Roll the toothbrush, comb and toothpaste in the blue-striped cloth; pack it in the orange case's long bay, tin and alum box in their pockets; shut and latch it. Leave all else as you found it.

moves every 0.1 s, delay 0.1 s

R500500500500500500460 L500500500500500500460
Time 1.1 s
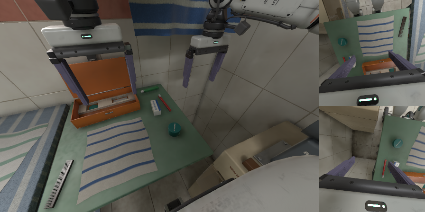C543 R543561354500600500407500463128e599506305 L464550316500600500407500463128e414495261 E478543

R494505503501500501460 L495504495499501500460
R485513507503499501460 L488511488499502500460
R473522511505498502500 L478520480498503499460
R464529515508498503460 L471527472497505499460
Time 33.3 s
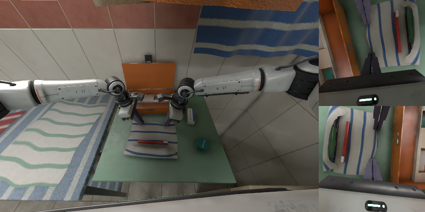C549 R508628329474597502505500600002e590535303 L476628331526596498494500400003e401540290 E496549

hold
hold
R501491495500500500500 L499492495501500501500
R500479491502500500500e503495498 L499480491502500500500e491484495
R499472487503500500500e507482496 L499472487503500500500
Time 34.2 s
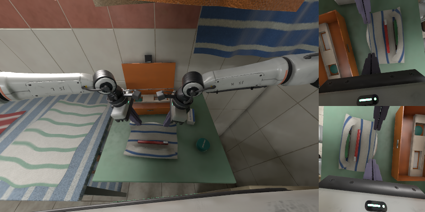C549 R508614320474596507506495600002e595526300 L475614322526596504495506400002e394532285 E496549

R498489469501500499500 L498489469
R498495468 L498495468
R498500467499500500500 L498499467e491496491
R499505467497500500500e497499501 L498505467498500500500e493498493
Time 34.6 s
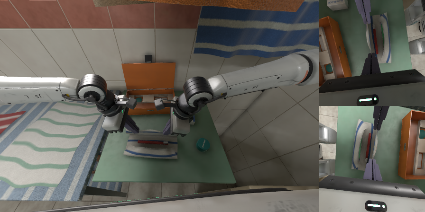C549 R507610306474596508506493600002e596523299 L474610308526596505495507400002e388529280 E496549

R499509467497500500500e495502503 L499510467496500500500
R498512468497500500500e494506504 L498513468496501500500
R498516469496500500500e492510505 L498515469497501500500
R499519473 L499518473497500500500
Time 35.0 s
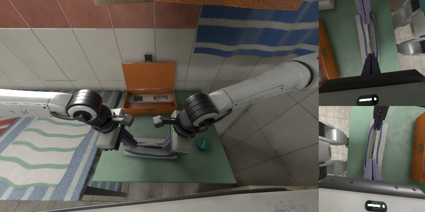C549 R506613291474597504506498600002e594523300 L473614293526596501494502400002e385529277 E496549

R499522478498500500500 L499522478
R499524486 L499525486
R500523493 L499524493
R500515497 L500514497
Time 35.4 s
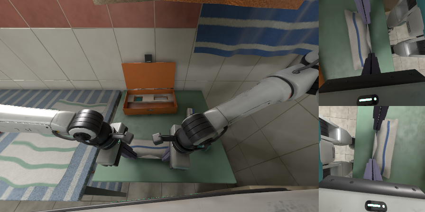C549 R505623283474597501506500600002e590530302 L473624285526596499494500400002e384535277 E496549

L500505499
hold
hold
hold
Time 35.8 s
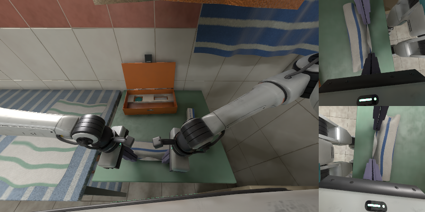C549 R505626283474597501506500600002e590533303 L473626285526596499494500400002e384537277 E496549

hold
hold
R500500499500500500515 L500499500500500501515
R500499498 L500499499
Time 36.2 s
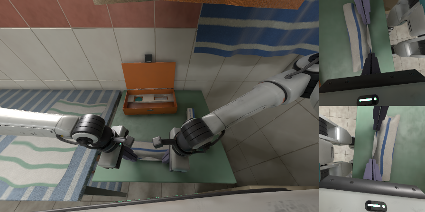C549 R505626283474597501506500600002e590533303 L473626285526596499494500400002e384537277 E496549

R500499498 L500499498
R500499498 L499499497
R500499497 L500499497
R500497498 L500498498
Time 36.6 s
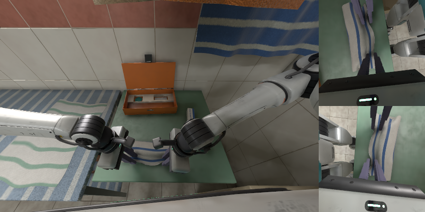C549 R505625282474597501506500600017e590533303 L473626284526597499494500400017e385537277 E496549

R500489501 L500489501
R501480504e504481498 L500480504e499484498
R505479504500500498500e502480497 L496479504500500502500
R508483503500500496500e504484498 L493483503500500503500
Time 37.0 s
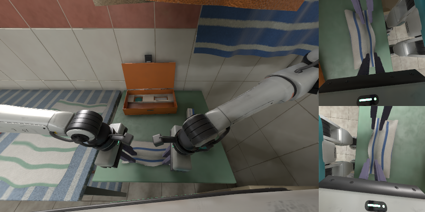C549 R506620282474597501506500600017e590530302 L472620285525597499494500400017e384534277 E496549

R506491501e501492498 L495490502499500502500
Re501496500
hold
hold
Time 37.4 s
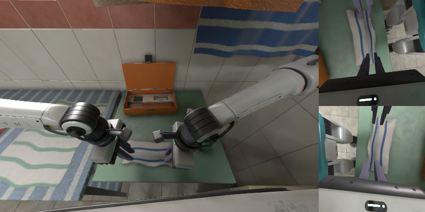C549 R508617283477597501506500600017e591526301 L471617285523597498494499400017e384531276 E496549

hold
hold
R503500505499500498540 L497500505501500502540
R507500511499499496540 L495500511501500504540
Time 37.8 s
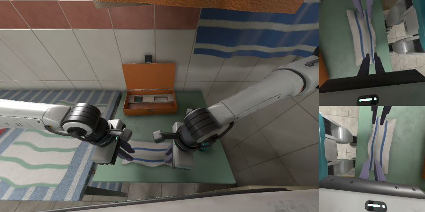C549 R508617283478597501506500600017e591526302 L471617285522597498494499400017e384531276 E496549

R509500513500499496540 L495501514500500505540
R509501512500500496540 L494501513500500505540
R508501512500500495540 L494500513501499505540
R508501512500500495540 L494500513501499504540
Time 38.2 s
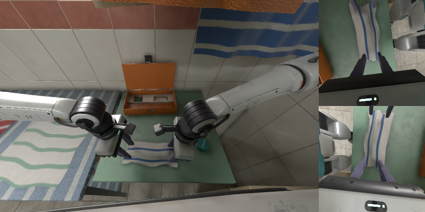C549 R512617289484599500505501600057e592524301 L468618291515599499494500400055e386529279 E496549

R508502512500500496539 L495502512500500504539
R508503510500500496500 L496504510500500504500
R506509508 L497511507501500503500
R503516504500500498500 L498517503
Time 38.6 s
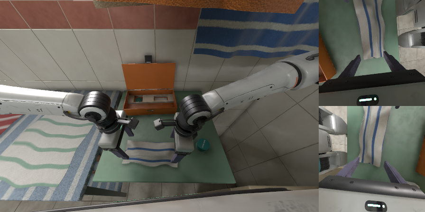C549 R515618293490600500505500600096e591524301 L466619296509600500495500400095e389529281 E496549

R501520502 L499520501
R500521501 L499520501
R500518500 L500517500
R500513499e496504502 L500512500500500500500
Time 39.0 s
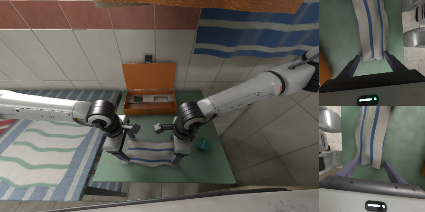C549 R516627294492600500505501600096e589528302 L466628297509600500495500400096e391533283 E496549

R500507500e498500501 L500506500
Re500501500
hold
hold
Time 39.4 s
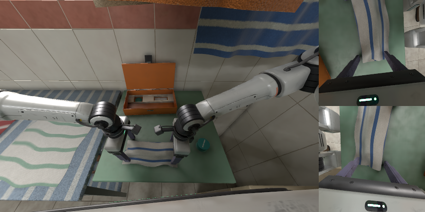C549 R516629294492600499505501600096e588529303 L466629297509600499495500400096e391534283 E496549

R500502501501500500460 L500503501501500500460
R500502502501500500460 L500503502501500500460
R500502502501500500460 L500503502501500500460
L500503502501500500460
R500502502501500500490 L499503501501500500490
